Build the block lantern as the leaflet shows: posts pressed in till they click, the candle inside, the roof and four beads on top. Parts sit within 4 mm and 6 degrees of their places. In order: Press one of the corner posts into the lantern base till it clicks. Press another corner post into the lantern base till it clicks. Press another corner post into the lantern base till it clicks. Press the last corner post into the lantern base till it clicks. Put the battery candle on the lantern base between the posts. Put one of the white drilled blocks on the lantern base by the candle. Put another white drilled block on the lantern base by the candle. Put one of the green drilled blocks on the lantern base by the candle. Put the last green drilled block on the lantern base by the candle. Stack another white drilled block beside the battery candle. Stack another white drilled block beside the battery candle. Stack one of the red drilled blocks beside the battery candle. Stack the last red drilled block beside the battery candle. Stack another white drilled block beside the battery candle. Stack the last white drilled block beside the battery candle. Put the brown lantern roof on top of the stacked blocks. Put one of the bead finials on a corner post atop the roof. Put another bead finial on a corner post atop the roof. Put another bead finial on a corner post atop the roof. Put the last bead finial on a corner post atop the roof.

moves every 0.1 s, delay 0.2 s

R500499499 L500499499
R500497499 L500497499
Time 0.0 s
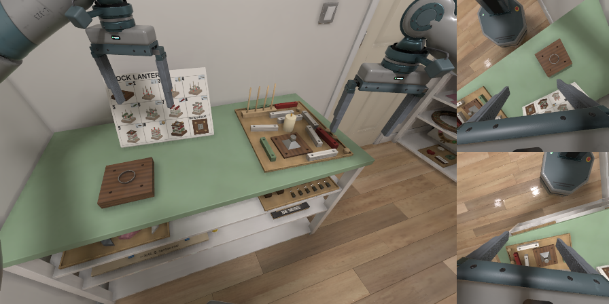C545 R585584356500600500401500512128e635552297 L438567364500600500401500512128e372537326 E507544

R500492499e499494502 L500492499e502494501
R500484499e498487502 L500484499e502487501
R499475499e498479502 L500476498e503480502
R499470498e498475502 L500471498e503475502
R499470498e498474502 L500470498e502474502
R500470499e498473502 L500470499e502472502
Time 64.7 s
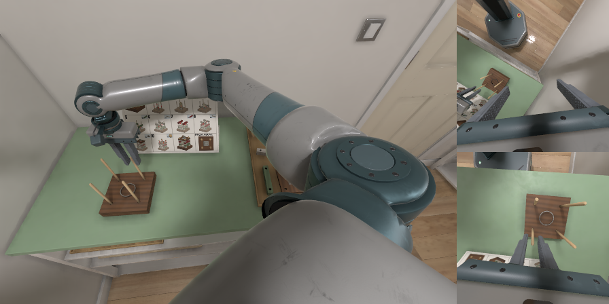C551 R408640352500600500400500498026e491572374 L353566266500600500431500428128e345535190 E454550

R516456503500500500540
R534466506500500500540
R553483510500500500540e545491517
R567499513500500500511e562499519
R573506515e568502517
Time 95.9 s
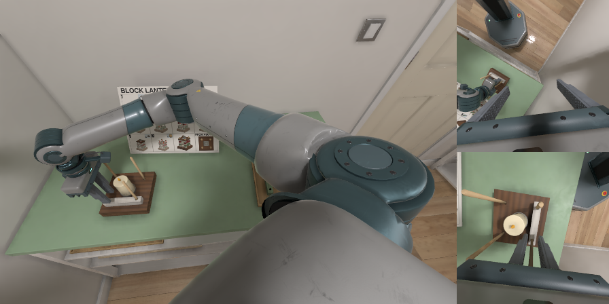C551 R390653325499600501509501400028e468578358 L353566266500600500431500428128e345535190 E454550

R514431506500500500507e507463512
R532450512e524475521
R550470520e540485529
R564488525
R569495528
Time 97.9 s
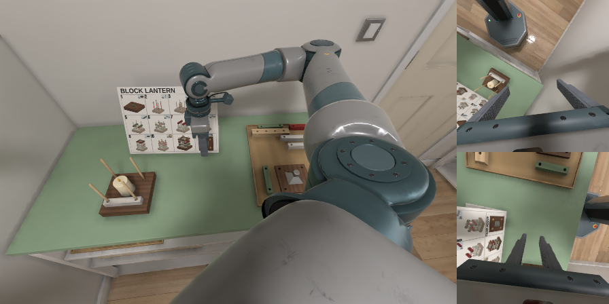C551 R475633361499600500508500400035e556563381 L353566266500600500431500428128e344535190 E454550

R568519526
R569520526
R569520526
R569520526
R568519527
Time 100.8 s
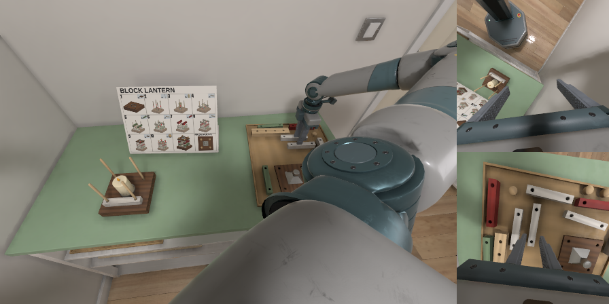C551 R574663402501600500508500400035e615547345 L352565266500600500431500428128e344535190 E454550

R498498498
hold
hold
hold
R500509500
R499519501500500501500
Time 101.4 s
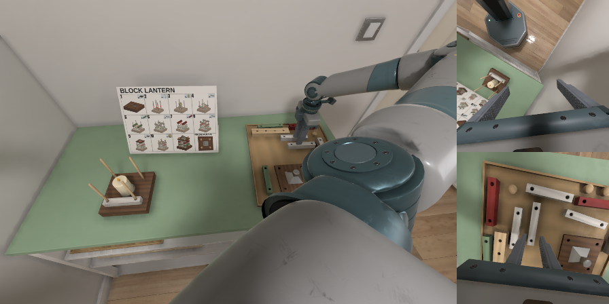C551 R574663402501600500508500400035e615547345 L352565266500600500431500428128e344535190 E454550

R499526501
R499525501
R500517500
hold
R500502499
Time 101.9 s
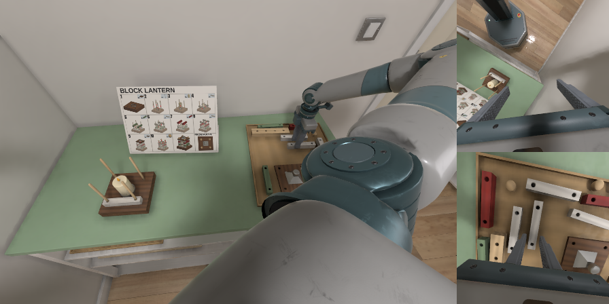C551 R573671402500600499508499400035e613549348 L352565266500600500431500428128e344535190 E454550

R500500498501500500465
hold
R500499499
hold
hold
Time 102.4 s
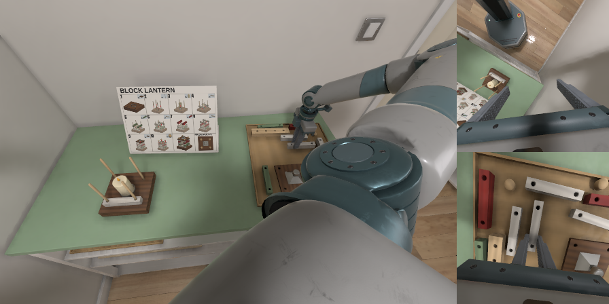C551 R574672402500600500508500400021e612550349 L352565266500600500431500428128e344535190 E454550

hold
R500489499
R498477499e508496491
R491464497e510494488
R479457494e509495489
R461462490e501500499
R445471487
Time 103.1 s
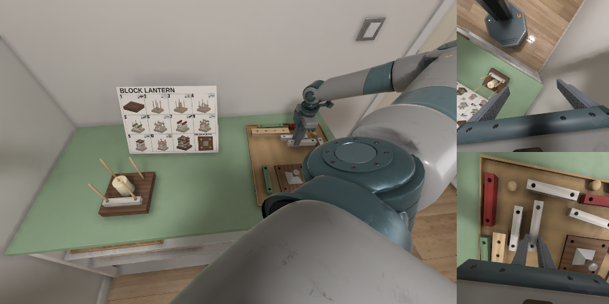C551 R572665402500600500507500400021e614549347 L352565266500600500431500428128e344535190 E454550

R433480485
R428484485
R427486484
R426486483
R426486482
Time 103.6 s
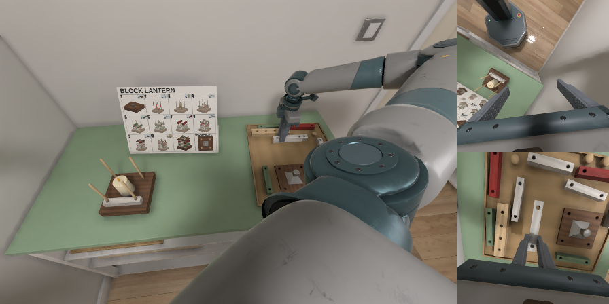C551 R550656397500600500507500400021e612550350 L352566266500600500431500428128e344535190 E454550

R426485482
R426485483
R426485483
R427486483e447514535
R427486483500500500500e443512534
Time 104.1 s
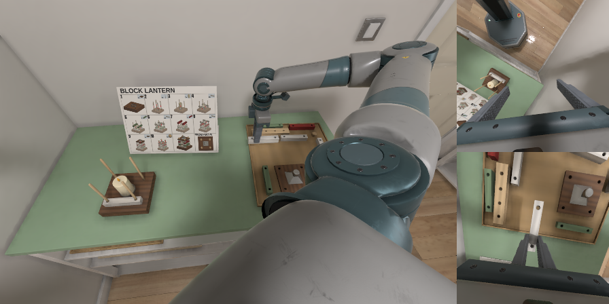C551 R521650391500600500507500400021e599556362 L353565266500600500431500428128e344535190 E454550

R427486483e440512532
R427485483e436512530
R426486483
R426486483
R426485483
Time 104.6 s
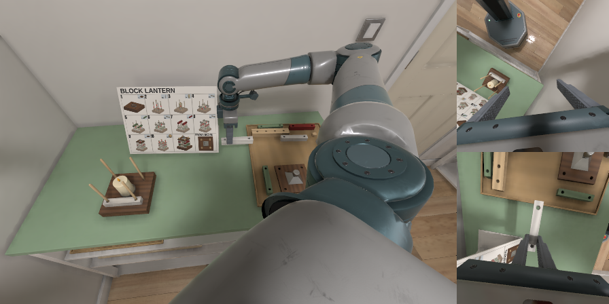C551 R492646385500600500507500400021e578562374 L353566266500600500431500428128e344535190 E454550

R427485483
R427486483
R427486483e424501510
R427486483
R427486483
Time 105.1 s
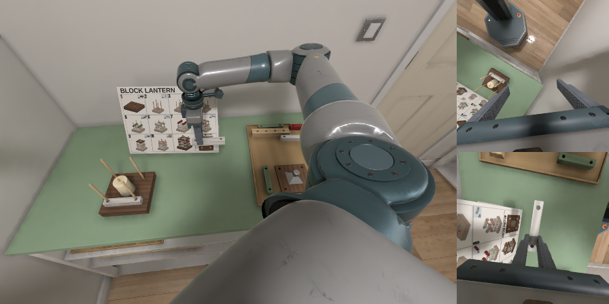C551 R463640378501600500507500400021e550565382 L353565266500600500431500428128e345535190 E454550

R427485483
R427486483
R427485483
R427486483
R427486483e423494481
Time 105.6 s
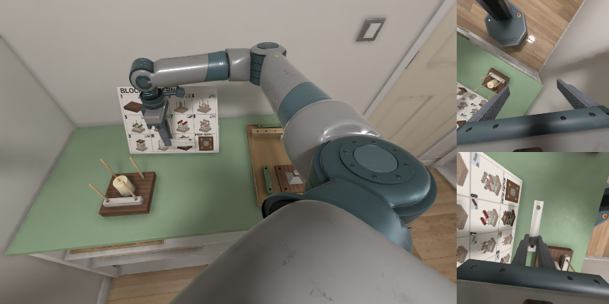C551 R434635372501600500507500400021e521565383 L353566266500600500431500428128e345535190 E454550

R427486484e424491477
R427486484
R429486484
R434487485
R442488487
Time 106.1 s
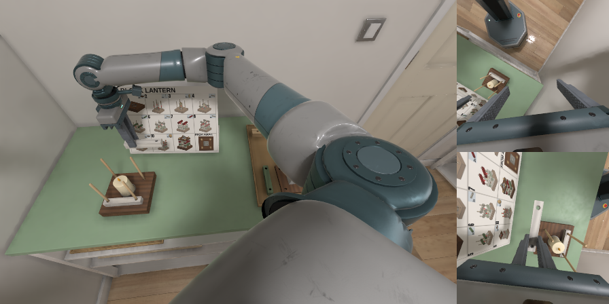C551 R405630366501600500507499400021e492563376 L353566266500600500431500428128e345535190 E454550

R455490490
R469493493
R483496496
hold
hold
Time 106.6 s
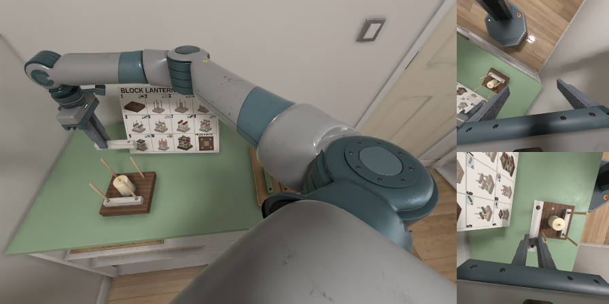C551 R385626361501600500507500400021e471560364 L353566266500600500431500428128e345535190 E454550

R501498500500500500500
hold
hold
R501499500
hold
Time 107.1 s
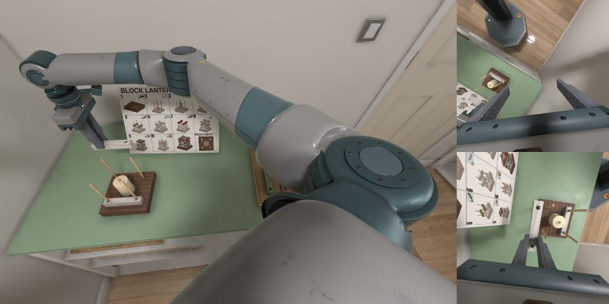C551 R384626361501600500507500400021e469560363 L353566266500600500431500428128e345535190 E454550

hold
hold
hold
R502499500
R504499500
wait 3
R502499500
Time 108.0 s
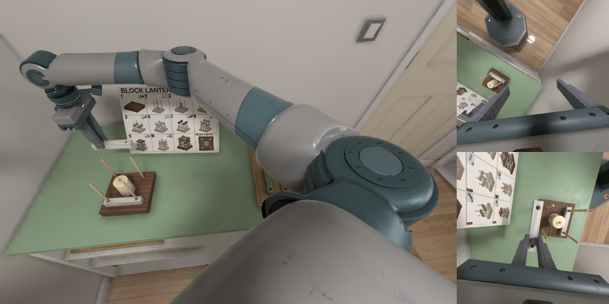C551 R384626361501600500507500400021e469560363 L353566266500600500431500428128e345535190 E454550

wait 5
R505499490
R509499480
R512500471500499500500e504502503
R513501469e505502503
R510504476499499500500e501502501
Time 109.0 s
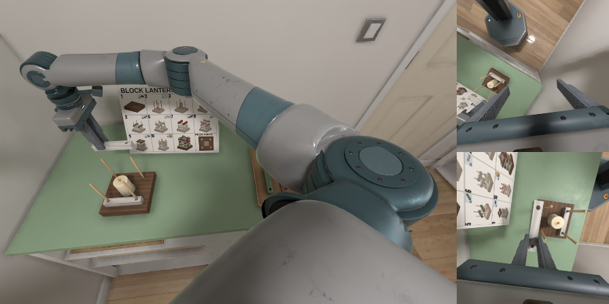C551 R385626359501600500507500400021e470560363 L353566266500600500431500428128e345535190 E454550

R507507485e501506500
R504509494e500507499
R502510498
hold
hold
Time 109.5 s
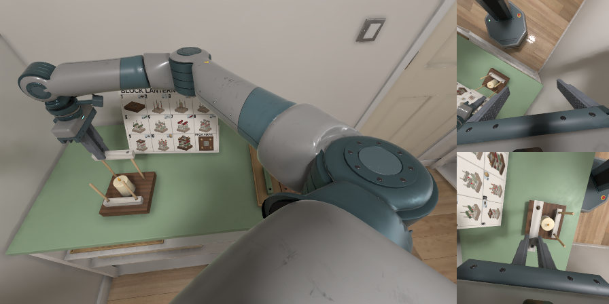C551 R388629351500600500508500400021e472561365 L353566266500600500431500428128e345535190 E454550

hold
hold
R502509500
R502519500
R502533500
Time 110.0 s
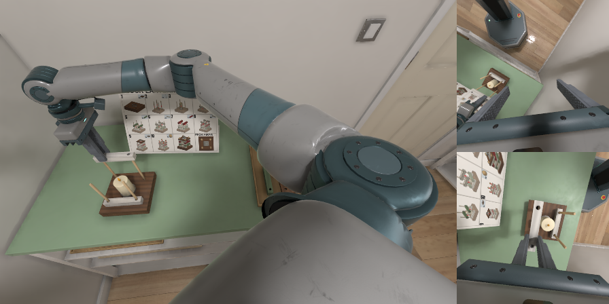C551 R388630351500600500508500400021e472563365 L353566266500600500431500428128e345535190 E454550

R501543500
R502550499
R502552499
R502551499e496528491
R501547499e497524491
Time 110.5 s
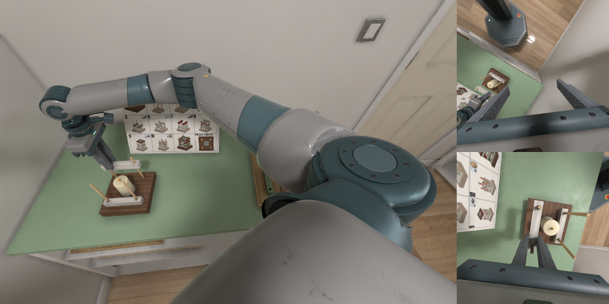C551 R388645350501600500508499400021e472570363 L353566266500600500431500428128e345535190 E454550

R501538499
R501529500
R501520500
R502515500
R502509500
